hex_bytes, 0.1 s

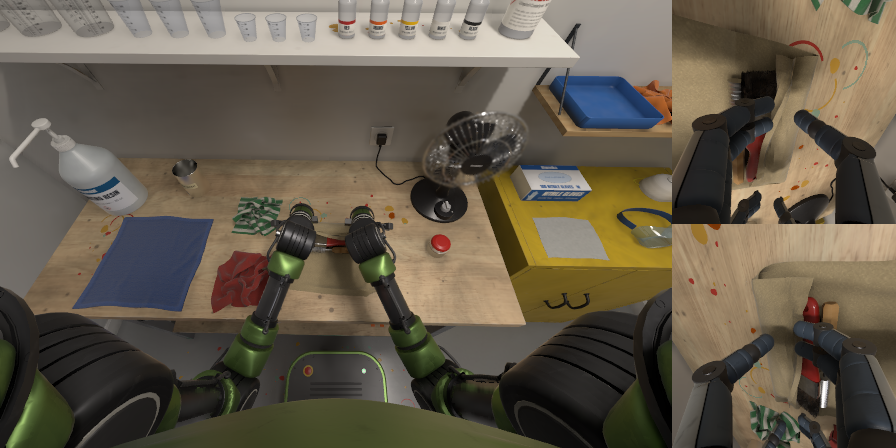R 70 697 410, 0 94 34, -4 34 -94, 20, tips 0 -19 145, 12 18 146, -12 18 147. L -92 696 417, 0 94 34, -3 -34 94, 20, tips 0 19 145, 12 -18 147, -12 -18 146. Base. Head 0 58. Camera 1677, 0 85 53, 100 0 0

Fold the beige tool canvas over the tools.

7FF7ED862817800801D708008008008008008008008008007FF81B8617EA809804D72800800800800800800800800800800800800800800
